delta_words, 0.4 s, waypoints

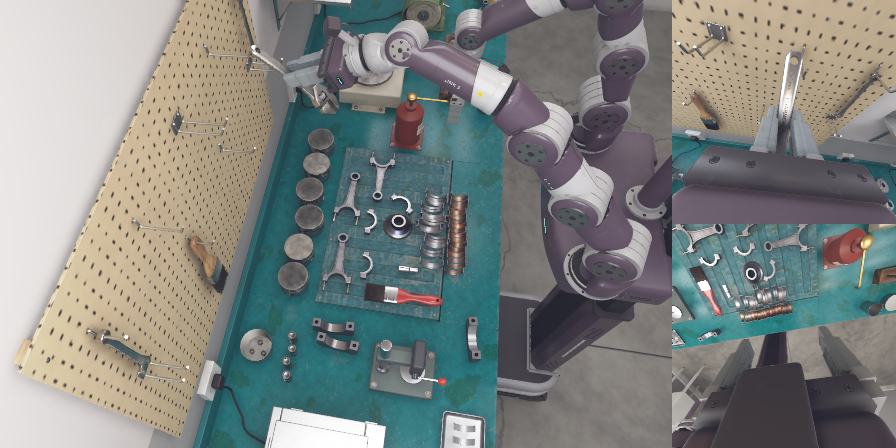R 255 995 879, 0 100 0, 17 0 99, 94. L -105 718 714, -89 43 16, 17 -1 98, 21. Camera 2357, -3 88 48, 100 4 0

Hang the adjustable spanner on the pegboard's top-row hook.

R away 1 L left 8 down 10 away 24 tipaway 0 close 21
